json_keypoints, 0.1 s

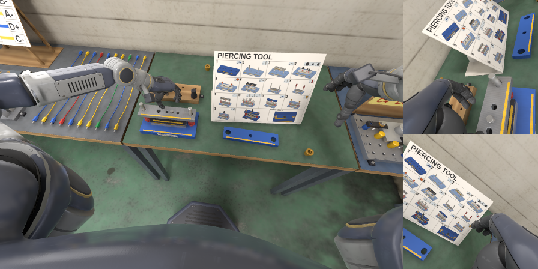R 431 -301 326, 0 0 -100, 100 0 0, 96, tips 15 -12 123, 21 106 124, 4 106 125, -13 107 122, -28 104 102. L 514 199 141, 0 0 -100, -70 71 0, 47, tips 15 -16 124, 24 -78 125, 6 -78 125, -10 -40 64, -21 -39 59. Base. Head 8 62. Camera 97 9 695, 46 7 -88, 14 -99 0
{"right": {"points": [430.9, -300.7, 446.1, 372.7, -300.6, 326.2, 488.7, -300.6, 326.0], "thumb": [14.9, -12.1, 123.1], "index": [21.1, 105.7, 124.2], "middle": [3.9, 106.3, 125.3], "ring": [-12.5, 106.7, 121.6], "little": [-28.2, 104.4, 102.2]}, "left": {"points": [514.5, 199.2, 260.6, 490.7, 223.2, 140.7, 537.9, 175.3, 140.6], "thumb": [14.9, -15.6, 124.2], "index": [24.1, -77.8, 125.5], "middle": [6.2, -78.0, 125.3], "ring": [-10.1, -40.1, 64.1], "little": [-21.1, -38.6, 59.3]}, "base": [0.0, 0.0, 0.000], "head": [0.139, 1.081]}

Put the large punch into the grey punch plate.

{"right": {"points": [431.8, -300.5, 445.9, 373.3, -300.4, 326.1, 489.3, -300.4, 325.6], "thumb": [14.9, -12.0, 123.1]}, "left": {"points": [558.5, 218.4, 255.0, 534.3, 242.3, 135.0, 581.8, 194.2, 134.9], "thumb": [15.0, -15.1, 124.2], "index": [24.1, -77.9, 125.5], "middle": [6.1, -78.2, 125.3], "ring": [-10.1, -40.1, 66.2], "little": [-20.7, -38.7, 59.3]}}
